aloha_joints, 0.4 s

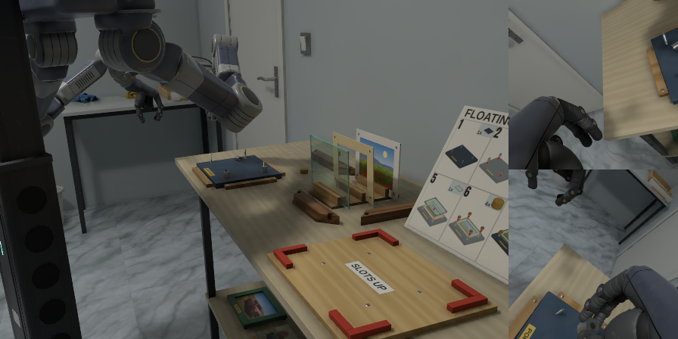R joints -2 60 -49 72 55 -78 -15, 513 119 195, -1 -1 -100, 36 93 -1, 8, tips 16 35 124, 24 56 125, 6 58 125, -10 43 56, -22 42 51. L joints 90 45 -70 115 48 -84 5, 424 359 173, 0 -1 -100, -100 1 0, 39, tips 15 -20 125, 23 -74 126, 7 -74 125, -10 -40 66, -21 -39 59. Torso joints 633. Base. Camera -408 -1115 463, 63 72 -28, 74 -67 -5
[1.567, 0.779, -1.230, 2.016, 0.830, -1.474, 0.088, 0.41, 0.015, -0.020, 0.125, 0.023, -0.074, 0.126, 0.007, -0.074, 0.125, -0.010, -0.040, 0.066, -0.021, -0.039, 0.059, -0.032, 1.049, -0.851, 1.264, 0.959, -1.359, -0.259, 0.08, 0.016, 0.035, 0.124, 0.024, 0.056, 0.125, 0.006, 0.058, 0.125, -0.010, 0.043, 0.056, -0.022, 0.042, 0.051, 0.633, 0.000, 0.000, 0.000]

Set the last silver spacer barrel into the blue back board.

[1.566, 0.780, -1.229, 2.017, 0.830, -1.476, 0.090, 0.41, 0.015, -0.020, 0.125, 0.023, -0.074, 0.126, 0.007, -0.074, 0.125, -0.010, -0.040, 0.066, -0.021, -0.040, 0.059, -0.241, 1.106, -0.826, 0.785, 1.154, -1.196, -0.763, 0.00, 0.018, 0.054, 0.117, 0.021, 0.045, 0.120, 0.006, 0.048, 0.120, -0.010, 0.042, 0.056, -0.021, 0.041, 0.052, 0.633, 0.000, 0.000, 0.000]
